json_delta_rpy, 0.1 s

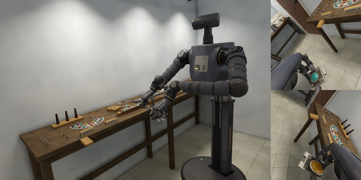R 523 -121 102, 0 0 -100, 97 -23 0, 23, tips 17 20 107, 17 73 108, 7 45 62, -10 42 56, -22 42 51. L 578 110 102, 0 0 -100, -97 22 0, 23, tips 16 -20 107, 17 -73 107, 6 -45 63, -10 -43 55, -22 -41 51. Base. Camera 1120 952 521, -42 -88 -22, -89 45 -9

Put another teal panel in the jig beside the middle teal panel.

{"right": {"grip": 0.09}, "left": {"rotation": {"roll": 0.0, "pitch": 0.0, "yaw": -0.3}, "grip": 0.08}, "base": {"forward": 0.0, "left": 0.0, "turn_left": -2.8}}
